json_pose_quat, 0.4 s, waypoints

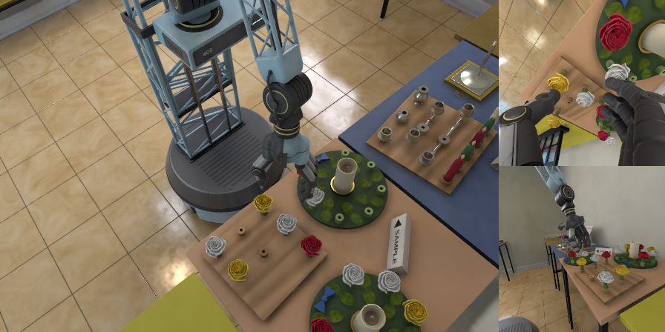R 637 -170 947, 18 -21 -96, 75 66 0, 78, tips 0 -52 176, 30 50 178, 0 50 178, -30 49 178. Camera 999 -500 1825, -45 29 -84, 65 76 -9
{"arm": {"position": [0.637, -0.170, 0.947], "rotation": [0.124, 0.407, 0.903, -0.058], "gripper": 0.078, "thumb": [0.000, -0.052, 0.176], "index": [0.030, 0.050, 0.178], "middle": [0.000, 0.050, 0.178], "ring": [-0.030, 0.049, 0.178]}}

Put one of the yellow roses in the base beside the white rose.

{"arm": {"position": [0.605, -0.220, 0.938], "rotation": [0.133, 0.304, 0.942, -0.044], "gripper": 0.079, "ring": [-0.030, 0.050, 0.178]}}
